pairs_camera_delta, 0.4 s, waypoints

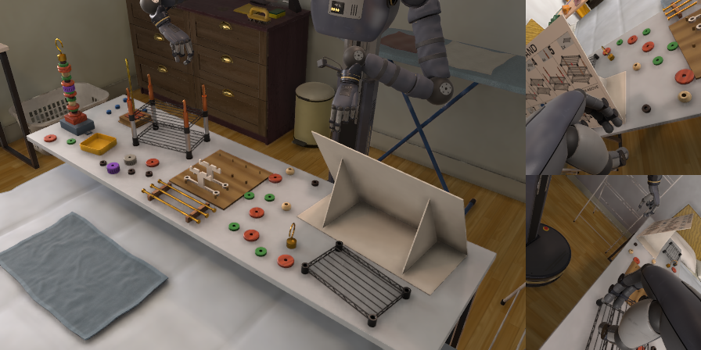R -297 -427 1880, 0 83 56, 88 26 -39, 26, tips 15 26 125, 24 67 126, 6 67 125, -10 40 66, -22 39 59. L 243 -163 1662, 0 82 57, 34 -53 78, 28, tips 15 -25 124, 24 -68 125, 6 -68 125, -10 -40 66, -21 -39 60. Base. Camera 982, 0 -82 -57

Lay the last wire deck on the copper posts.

R: position x=+0 y=+0 z=-1 thumb thumb_x=+0 thumb_y=+0 thumb_z=+0 index index_x=+0 index_y=+1 index_z=+0 middle middle_x=+0 middle_y=+0 middle_z=+0 ring ring_x=+0 ring_y=+0 ring_z=-1 little little_x=+0 little_y=+0 little_z=+0 | L: position x=+0 y=+0 z=+0 grip=+1 thumb thumb_x=-1 thumb_y=+0 thumb_z=+0 middle middle_x=+0 middle_y=+0 middle_z=+0 ring ring_x=+0 ring_y=+0 ring_z=+0 little little_x=-1 little_y=+0 little_z=-1 | base forward=+20 left=+1 turn_left=+3.9
